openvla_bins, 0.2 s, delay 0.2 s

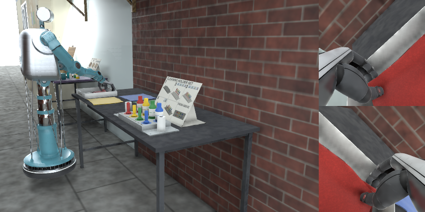R -478 -132 2846, 12 95 28, 86 -24 45, 22, tips 15 29 124, 21 66 125, 4 66 125. L -578 -171 3016, 12 95 29, -86 25 -45, 22, tips 15 -29 124, 21 -66 125, 4 -66 125. Base. Camera 532, 0 -98 -22

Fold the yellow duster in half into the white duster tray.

128 128 128 128 128 128 70 128 128 128 128 127 128 128 128 128 128 128 128 128 128 128 69 128 128 128 128 128 128 128 128 128 128 128 128
